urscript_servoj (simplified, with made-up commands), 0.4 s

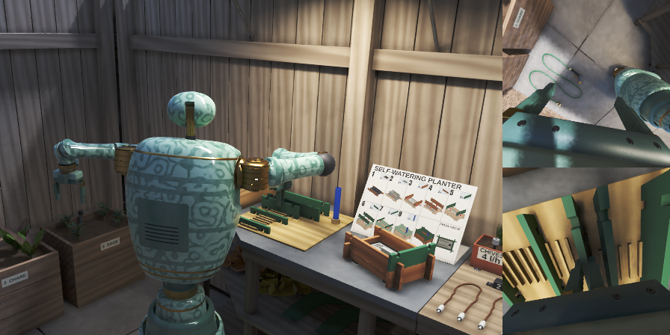R joints 102 46 -100 97 118 -96 14, 533 -247 57, 0 -1 -100, 91 -41 0, 11. L joints 91 19 90 122 54 123 -3, 175 574 100, 0 0 -100, 0 -100 0, 110. Torso joints 245. Base. Camera -1385 -631 813, 92 25 -29, 27 -96 3
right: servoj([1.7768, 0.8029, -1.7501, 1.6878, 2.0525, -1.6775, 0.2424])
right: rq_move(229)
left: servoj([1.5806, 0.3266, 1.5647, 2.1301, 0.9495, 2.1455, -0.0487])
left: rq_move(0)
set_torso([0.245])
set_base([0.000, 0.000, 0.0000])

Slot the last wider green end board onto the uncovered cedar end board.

right: servoj([1.8245, 0.8169, -1.7454, 1.7080, 2.1075, -1.7242, 0.2590])
right: rq_move(255)
